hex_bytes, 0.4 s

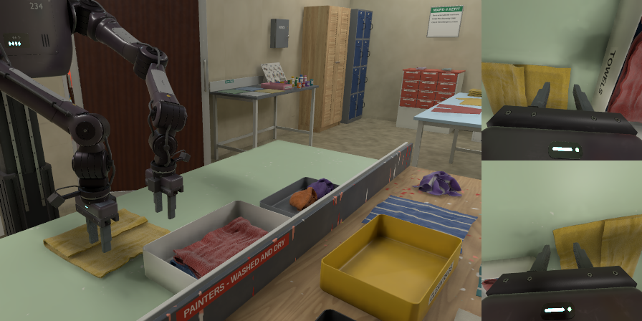R -346 471 791, -5 100 4, -77 -7 63, 46. L -221 473 967, -5 100 5, 77 7 -63, 46. Base. Camera 562, 0 31 95, 100 0 0

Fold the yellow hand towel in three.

7FB7DAA0D80080080095280282EA0D800800800952800800800
